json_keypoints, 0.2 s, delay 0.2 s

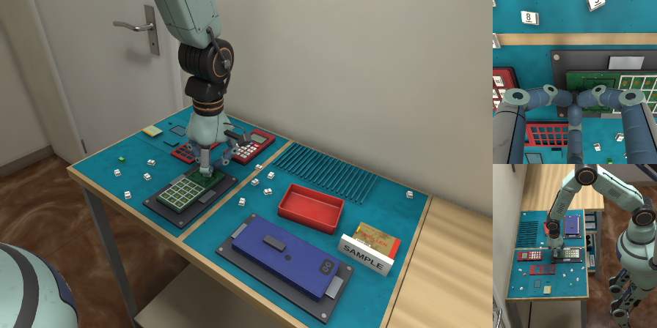R 448 -2 28, 1 0 -100, -86 50 0, 6, tips 0 -12 132, 9 6 132, -8 5 131. Base. Camera 34 -376 471, 66 44 -61, 58 -81 4
{"arm": {"points": [446.9, -2.8, 147.8, 458.8, -9.0, 27.9, 436.5, 4.0, 27.8], "thumb": [0.0, -12.0, 132.4], "index": [9.4, 6.0, 132.2], "middle": [-8.2, 4.8, 131.1]}, "base": [0.0, 0.0, 0.000]}

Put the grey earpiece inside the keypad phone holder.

{"arm": {"points": [446.2, -2.2, 146.2, 457.4, -6.4, 26.3, 436.3, 2.8, 26.2], "thumb": [0.0, -9.2, 130.5], "index": [8.9, 4.7, 132.1], "middle": [-7.4, 4.0, 129.9]}, "base": [0.0, 0.3, 0.000]}
